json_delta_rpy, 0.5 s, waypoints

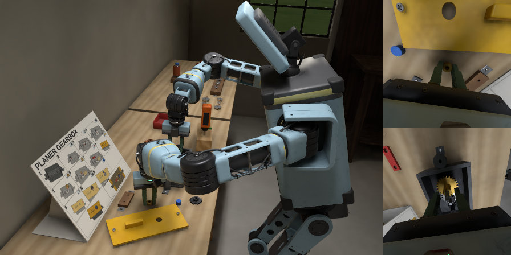R 472 -43 98, 1 0 -100, -100 0 -1, 35. L 514 222 17, 1 1 -100, 92 38 1, 22. Base. Camera 231 1200 815, 13 -89 -44, -99 -16 4

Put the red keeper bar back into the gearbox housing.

{"right": {"position": {"x": 31.2, "y": -23.5, "z": 32.2}, "rotation": {"roll": 0.1, "pitch": -0.1, "yaw": -0.8}, "grip": 0.41}, "left": {"position": {"x": -7.6, "y": -33.0, "z": 72.5}, "rotation": {"roll": -0.1, "pitch": 0.2, "yaw": -6.2}, "grip": 0.00}, "base": {"forward": -0.5, "left": 0.0, "turn_left": 0.0}}
